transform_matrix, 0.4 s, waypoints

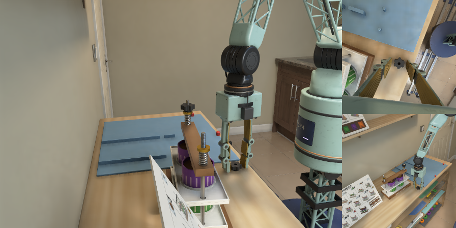R 611 317 29, 0 1 -100, -99 -16 0, 56. Camera 957 1107 486, -16 -93 -32, -98 17 -3
matrix: 0.162 -0.987 -0.003 0.611 -0.987 -0.162 0.007 0.317 -0.008 0.002 -1.000 0.029; gripper: 0.056

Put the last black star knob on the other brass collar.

matrix: 0.162 -0.987 -0.003 0.611 -0.987 -0.162 0.007 0.317 -0.008 0.001 -1.000 0.029; gripper: 0.032
